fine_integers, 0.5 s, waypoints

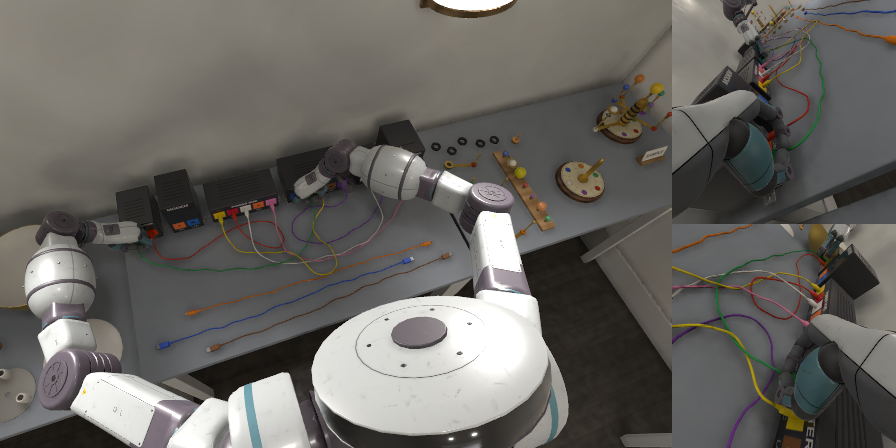R 756 -97 36, 12 -11 -99, 6 99 -10, 0, tips 25 49 133, 27 69 136, 9 55 82. L 754 474 36, 13 -10 -99, -6 99 -11, 0, tips 25 -49 133, 34 -65 134, 9 -56 80. Base. Camera 51 148 1269, 42 -21 -88, -33 -94 7
75566,-9700,3562,768,30137,-1591,0,2499,4949,13286,2729,6871,13555,902,5511,8234,75424,47386,3573,-991,30132,-1646,0,2538,-4850,13309,3356,-6513,13431,898,-5593,7989,0,0,0

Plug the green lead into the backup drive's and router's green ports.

75569,-9702,3562,764,30174,-1528,21,2686,6153,12592,3025,5565,12760,901,5509,8092,75357,47300,3665,-1086,30212,-1488,0,2608,-5961,12738,2936,-5676,13025,900,-5484,8043,-28,-4,5
